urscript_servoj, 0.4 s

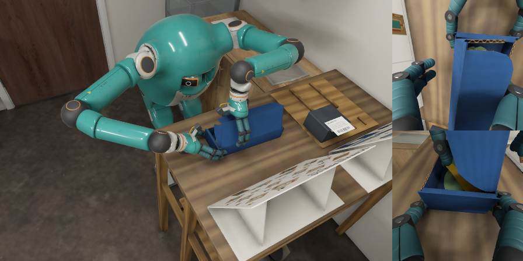R joints 66 88 -35 115 139 -46 22, 475 -138 884, 8 88 -47, 100 -4 9, 103, tips 0 -59 146, 12 62 146, -12 59 147. L joints 135 34 -73 87 94 -90 78, 517 -87 948, 22 -11 -97, -97 8 -23, 92, tips 0 61 145, 12 -48 147, -12 -48 147. Torso joints 329. Base. Camera 992 -602 1716, -54 40 -74, 53 84 7
servoj([1.1513, 1.5398, -0.6175, 2.0144, 2.4323, -0.8053, 0.3778]) # right
rq_move(47) # right
set_thumb([0.000, -0.059, 0.146]) # right
set_index([0.012, 0.062, 0.146]) # right
set_middle([-0.012, 0.059, 0.147]) # right
servoj([2.3575, 0.5952, -1.2655, 1.5177, 1.6382, -1.5657, 1.3608]) # left
rq_move(68) # left
set_thumb([0.000, 0.061, 0.145]) # left
set_index([0.012, -0.048, 0.147]) # left
set_middle([-0.012, -0.048, 0.147]) # left
set_torso([0.329])
set_base([0.000, 0.000, 0.0000])

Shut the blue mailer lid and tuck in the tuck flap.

servoj([1.1525, 1.5364, -0.6154, 2.0117, 2.4350, -0.8180, 0.3685]) # right
rq_move(78) # right
set_thumb([0.000, -0.043, 0.147]) # right
set_index([0.012, 0.043, 0.148]) # right
set_middle([-0.012, 0.044, 0.148]) # right
servoj([2.4029, 0.6479, -1.2551, 1.7125, 1.6470, -1.5681, 1.5167]) # left
rq_move(101) # left
set_thumb([0.000, 0.053, 0.146]) # left
set_index([0.012, -0.036, 0.147]) # left
set_middle([-0.012, -0.035, 0.147]) # left
